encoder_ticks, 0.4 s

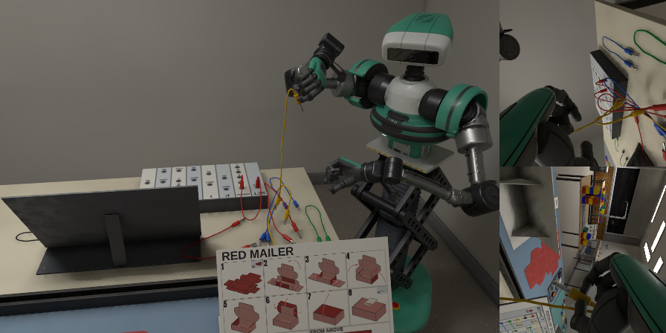R joints 99 22 -54 93 49 -81 -25, 600 -28 490, 75 -31 -58, 40 92 3, 1, tips 18 34 107, 19 57 109, 6 45 63, -10 43 56, -22 42 51. L joints 39 38 -26 106 94 -61 -113, 538 63 216, 74 -48 -47, 54 84 0, 18, tips 17 -24 107, 17 -70 108, 6 -44 74, -10 -40 66, -21 -39 59. Torso joints 263. Base. Camera 1446 847 924, -54 -69 -48, -79 61 0
3176,2303,1431,3109,2605,1127,1767,1,18,34,107,19,57,109,6,45,63,-10,43,56,-22,42,51,2488,2483,1750,3256,3116,1359,758,18,17,-24,107,17,-70,108,6,-44,74,-10,-40,66,-21,-39,59,263,0,0,2048

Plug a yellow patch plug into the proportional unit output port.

3182,2333,1462,3134,2648,1195,1640,0,20,52,96,22,40,97,6,45,63,-10,43,55,-22,42,51,2534,2416,1716,3184,3120,1344,698,18,17,-24,107,16,-70,108,6,-44,74,-10,-41,66,-21,-39,60,263,0,0,2048
